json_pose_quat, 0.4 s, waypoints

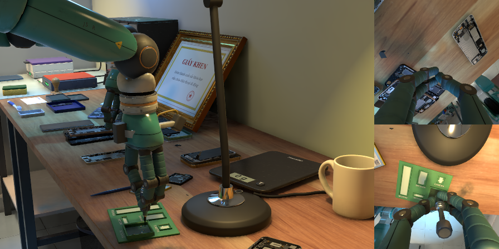R 460 -499 64, 1 -1 -100, 15 -99 1, 4, tips 0 -10 145, 12 9 146, -12 13 146. L 580 46 55, -29 -12 -95, -70 -65 29, 0, tips 0 6 145, 12 -4 146, -12 -3 146. Base. Camera 172 -1256 391, 43 87 -25, 90 -45 -2
{"right": {"position": [0.460, -0.499, 0.064], "rotation": [0.003, 0.997, 0.074, 0.003], "gripper": 0.004, "thumb": [0.000, -0.010, 0.145], "index": [0.012, 0.009, 0.146], "middle": [-0.012, 0.013, 0.146]}, "left": {"position": [0.580, 0.046, 0.055], "rotation": [0.112, 0.903, -0.400, -0.109], "gripper": 0.000, "thumb": [0.000, 0.006, 0.145], "index": [0.012, -0.004, 0.146], "middle": [-0.012, -0.003, 0.146]}, "base": [0.000, 0.000, 0.000]}

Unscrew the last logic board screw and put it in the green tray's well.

{"right": {"position": [0.448, -0.500, 0.078], "rotation": [0.002, 0.997, 0.073, 0.002], "gripper": 0.000, "thumb": [0.000, 0.005, 0.138], "index": [0.012, 0.004, 0.144], "middle": [-0.012, -0.004, 0.138]}, "left": {"thumb": [0.000, 0.004, 0.144], "index": [0.012, -0.002, 0.145], "middle": [-0.012, -0.002, 0.146]}}
